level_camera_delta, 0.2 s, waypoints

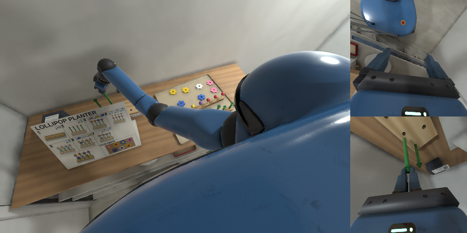R -415 604 518, -52 84 14, -25 0 -97, 10. L -237 750 -103, 0 100 0, -82 0 -58, 94. Base. Camera 824, 0 87 50, 100 0 0

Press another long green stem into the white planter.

R500508501500500500490 L500500500 B500500500
